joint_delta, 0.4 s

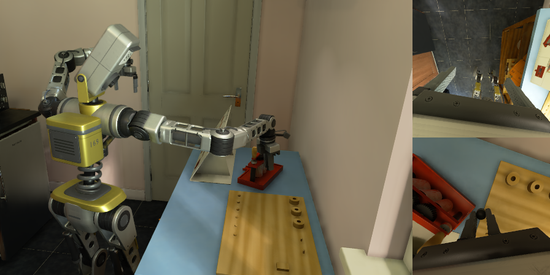R joints 33 83 -29 71 -101 84 29, 386 -637 999, 12 -12 -99, -70 -72 0, 21. L joints 128 28 -112 72 -58 99 -141, 497 179 1227, 0 0 -100, 0 -100 0, 110. Torso joints 467. Base. Camera -960 -894 1626, 87 36 -35, 39 -92 3

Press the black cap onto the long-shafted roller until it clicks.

R764307460376300641437479 L499501500501500499500500 B500500500
